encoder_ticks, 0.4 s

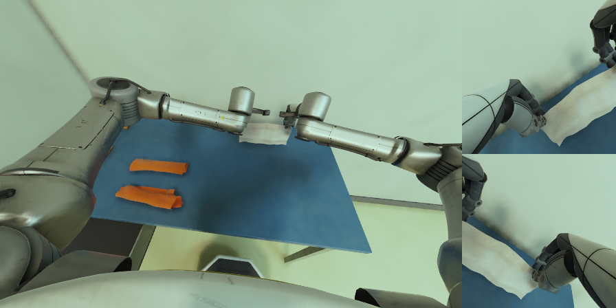R joints 58 54 -65 113 31 -73 77, 706 -189 279, 14 0 -99, 99 -2 14, 0, tips 18 47 131, 23 62 135, 7 62 134, -11 58 132. L joints 80 36 -87 104 37 -75 97, 705 4 280, 12 0 -99, -99 0 -12, 0, tips 18 -47 132, 21 -62 135, 6 -60 134, -11 -56 131. Torso joints 793. Base. Head 6 50. Camera 134 7 739, 63 7 -77, 11 -99 0
2707,2663,1305,3329,2396,1215,2925,0,18,47,131,23,62,135,7,62,134,-11,58,132,2957,2457,1060,3228,2464,1192,3147,0,18,-47,132,21,-62,135,6,-60,134,-11,-56,131,793,0,0,2048,2117,2618

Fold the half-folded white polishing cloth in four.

2608,2665,1278,3367,2107,1256,3031,0,20,71,119,22,44,126,6,53,130,-11,58,132,2894,2448,1000,3273,2200,1136,3263,0,21,-74,118,22,-43,127,6,-53,131,-11,-56,131,793,0,0,2048,2118,2618
